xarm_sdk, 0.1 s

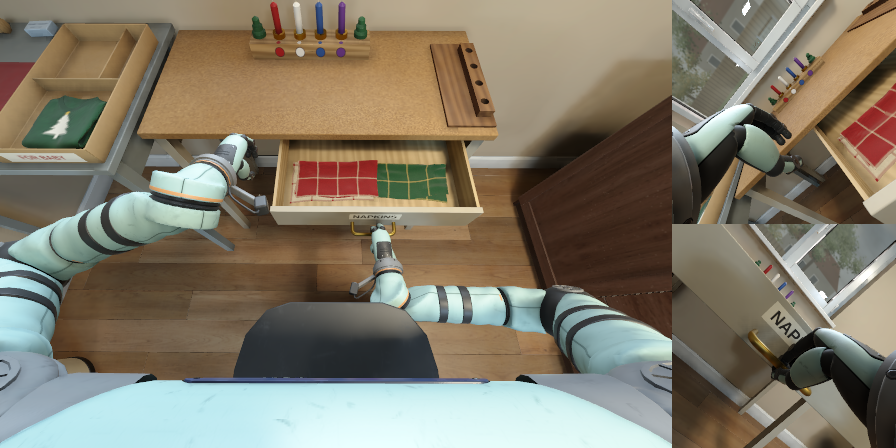R 388 -101 663, 57 1 -82, 82 1 57, 0, tips 13 35 103, 17 41 103, 4 38 103. L 462 169 864, 34 0 -94, -94 2 -34, 27, tips 13 -19 104, 18 -59 105, 3 -59 105. Base. Head 0 55. Camera 175 0 1256, 37 0 -93, 0 -100 0
right.set_servo_cartesian([388.2, -100.6, 663.4, 145.0, 0.0, 90.8])
right.set_gripper_position(0)
right.move_thumb(12.7, 35.2, 103.4)
right.move_index(16.9, 40.8, 103.3)
right.move_middle(4.2, 37.8, 102.9)
left.set_servo_cartesian([462.4, 169.3, 863.5, -159.8, 0.2, -91.1])
left.set_gripper_position(284)
left.move_thumb(12.6, -19.3, 104.1)
left.move_index(17.7, -58.7, 104.8)
left.move_middle(3.3, -59.0, 105.0)
base.move(0.0, 0.0, 0.0)
head.move(0.1, 55.0)

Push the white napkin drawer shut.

right.set_servo_cartesian([407.8, -100.9, 667.0, 144.9, 0.0, 90.7])
right.move_thumb(17.0, 62.4, 88.2)
right.move_index(16.5, 25.9, 95.3)
right.move_middle(4.2, 32.4, 99.4)
left.set_servo_cartesian([462.3, 169.3, 863.3, -159.8, 0.2, -91.1])
left.set_gripper_position(285)
left.move_thumb(12.8, -19.4, 103.9)
left.move_index(17.9, -59.1, 104.5)
left.move_middle(3.3, -58.5, 105.1)
base.move(0.2, 0.0, 0.0)
